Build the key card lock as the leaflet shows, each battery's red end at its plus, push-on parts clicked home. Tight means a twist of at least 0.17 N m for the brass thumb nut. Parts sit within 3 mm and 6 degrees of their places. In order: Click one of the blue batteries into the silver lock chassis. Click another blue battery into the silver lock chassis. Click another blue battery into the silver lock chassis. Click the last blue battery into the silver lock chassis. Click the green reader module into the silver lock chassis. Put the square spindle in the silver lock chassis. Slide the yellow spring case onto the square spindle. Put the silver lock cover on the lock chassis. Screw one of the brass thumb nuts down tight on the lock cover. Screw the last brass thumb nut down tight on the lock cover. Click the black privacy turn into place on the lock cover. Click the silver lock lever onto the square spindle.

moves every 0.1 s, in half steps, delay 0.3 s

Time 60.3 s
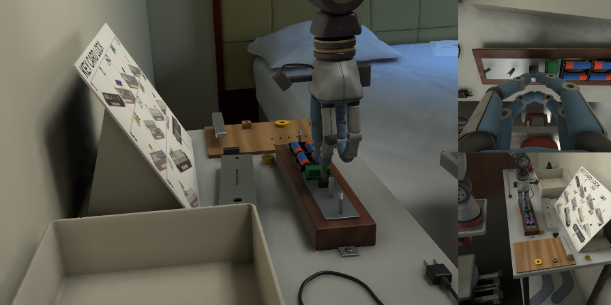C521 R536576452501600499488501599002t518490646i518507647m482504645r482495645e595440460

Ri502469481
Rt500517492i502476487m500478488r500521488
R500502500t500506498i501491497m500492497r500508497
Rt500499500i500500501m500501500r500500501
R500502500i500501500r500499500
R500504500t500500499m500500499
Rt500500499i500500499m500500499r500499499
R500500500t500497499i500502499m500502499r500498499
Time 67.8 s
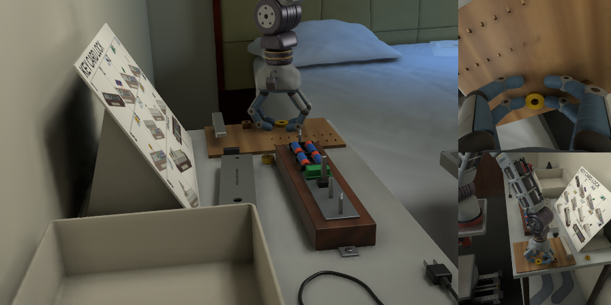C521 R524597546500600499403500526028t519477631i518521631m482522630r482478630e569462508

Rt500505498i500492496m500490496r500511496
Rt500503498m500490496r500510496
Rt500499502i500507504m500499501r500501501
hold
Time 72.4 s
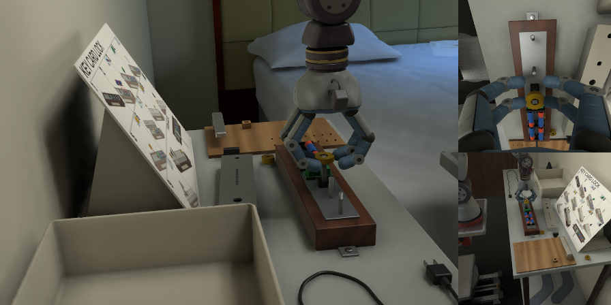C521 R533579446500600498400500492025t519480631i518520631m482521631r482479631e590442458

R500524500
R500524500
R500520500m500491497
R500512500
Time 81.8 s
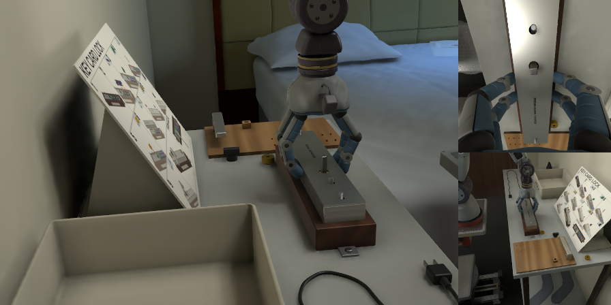C521 R531584461500600501401500490056t519464646i518536646m482536646r482464646e585443462

R500480500t500491500i500509500m500509500r500492500
R500470500t500493500i500507500m500507500
R500466500i500504500m500504500r500496500
R500476500
hold
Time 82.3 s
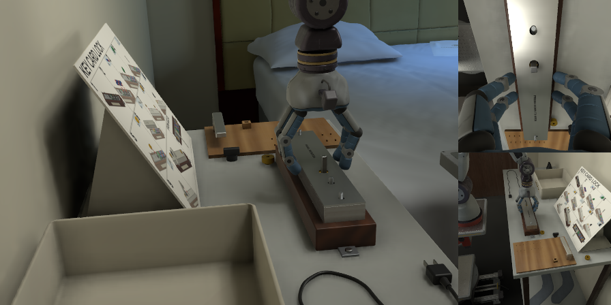C521 R531581461500600501401501490064t519460646i518540646m482540646r482460646e587442462

hold
R500500500
R499498501500498500500t500502500i500498500m500498500r500502500
R492488514500484500500t500506500i500494500m500494500r500506500
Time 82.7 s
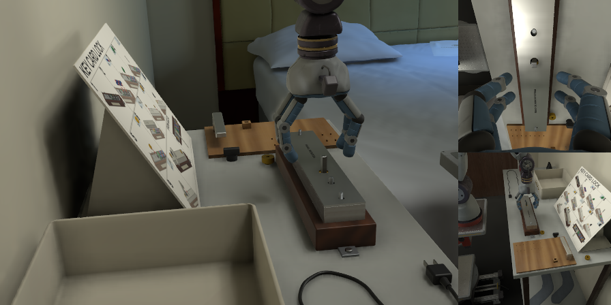C521 R531577461501600501401501490072t519456646i518544646m482544646r482457646e591441462

R481478531500466500500t500509500i500491500m500491500r500509500
R467480557500442500500t500505500i500495500m500495500r500505500
R456490574499420499500t500505500i500495500m500495500r500505500
R451496586499410499500t500502500
R449498587500406500500t500511499i500485498m500485498r500515498
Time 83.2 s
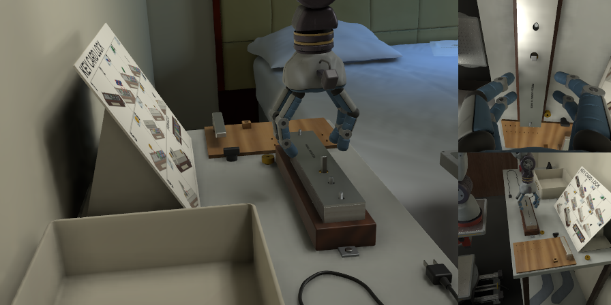C521 R530574464500600501402501478061t519462646i518539646m482539646r482461646e592441463

R449504587500406500500t500502500i500498500m500498500r500502500
R451512586500406500500t500506499i500492499m500492499r500508499
R455534579500414500500t500497500i500505501m500505501r500495501
R460556567499424501500
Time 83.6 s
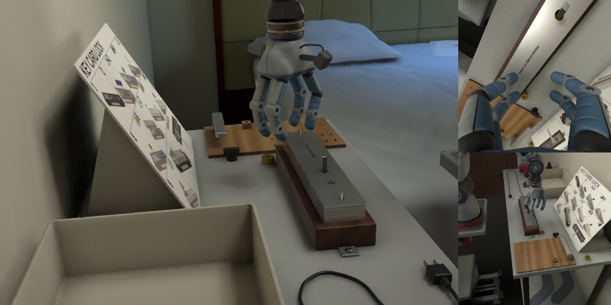C521 R520573481500600500433501426048t519468646i518532646m482532646r482468646e586443469

R474568544500450500500t500496501
R488560521501476501500
R497536506501492501500
hold
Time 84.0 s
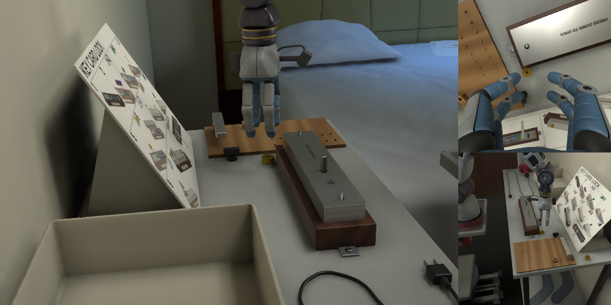C521 R511579498501600499488499401045t519469646i518531646m482530646r482470646e573449478

R500502500
hold
R499502499500498500500t500502500i500499500m500498500r500502500
R500512497503490500500t500506500i500495500m500495500r500505500
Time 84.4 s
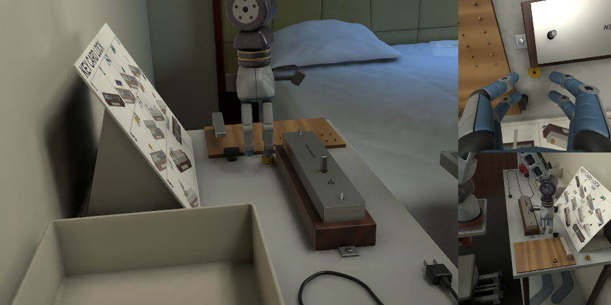C521 R509588501500600500499500400049t519467647i518533646m482532647r482468646e567453481

R500526497503484500500t500509500i500492500m500492500r500508500
R500530497501486499500t500510500i500489500m500490500r500510500
R500524500t500511500i500489500m500489500r500511500
R500516500t500506500i500491500m500495500r500505500
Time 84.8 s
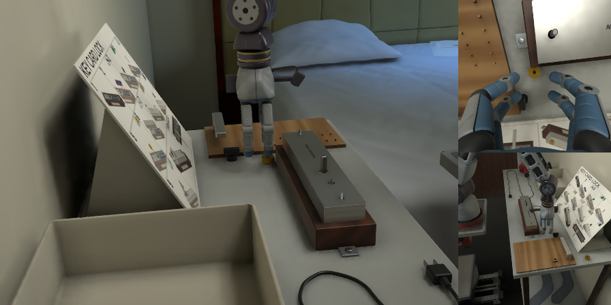C521 R509589500500600500502500400046t519469647i518531646m482531647r482469646e566453481

R500508500t500505500i500496500m500495500r500505500
R500504500t500503499i500497499m500497499r500503499
R500504500t500509497i500489496m500488496r500512496
Rt500514494i500480492m500481492r500519492
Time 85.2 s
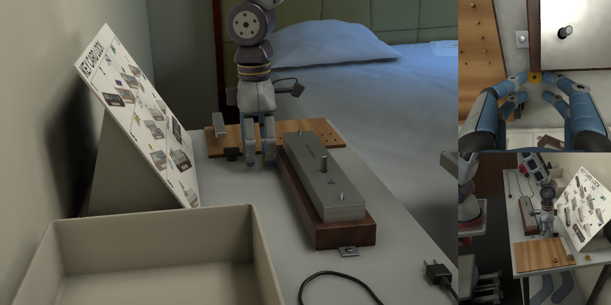C521 R509594500501600501508501400022t519482647i518519646m482520647r482480647e563456482

Rt500516493i500478490m500481491r500519491
Rt500517493i500477490m500487494r500513494
Rt500515494i500478492m500491497r500509497
R500496500i500479492m500492497r500508497
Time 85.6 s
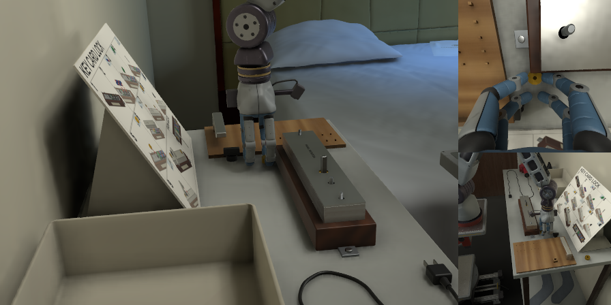C521 R509594500501600501508501400018t519484646i518518646m482509643r482491643e562456482

R501476499t500514494i500480492m500493497r500507497
R503448494500498500500t500512496i500483494m500495498r500505498
R507420479500486500500t499510497i500486495m500498499r500502499
R513408457500474500500t499509497i500487496m500499500r500501500
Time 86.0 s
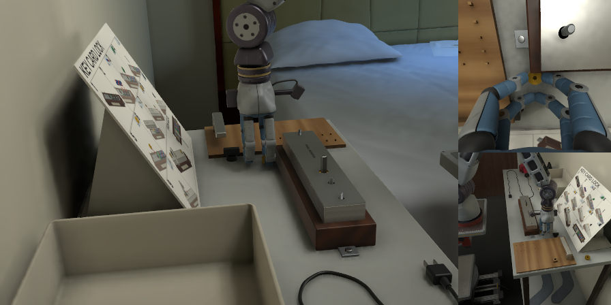C521 R509594500501600501508501400018t519484646i518518646m482506642r482494642e562456482

R524422429500458500500t500507498i500490497m500502501r500498501
R532446406499444499500t500506498i500492498m500504502r500496502
R538468392499436499500t500504498i500494498m500505502r500495502
R539480388499432499500t500504499i500495499m500505502r500495502
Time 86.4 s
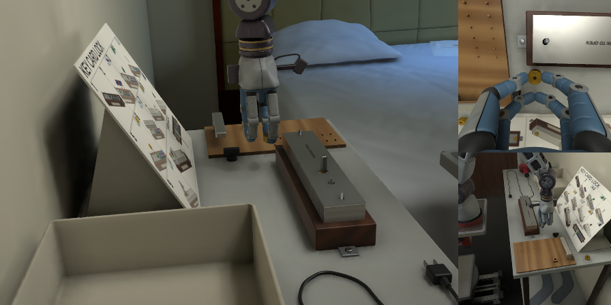C521 R510580496500600501517501402018t518484647i518518646m482507643r482494643e573449477

R538488386499430499500t500503499i500496499m500504501r500496501
R538488386499430499500
R539488385499432499500
R541488386499432499500t500504499i500494498
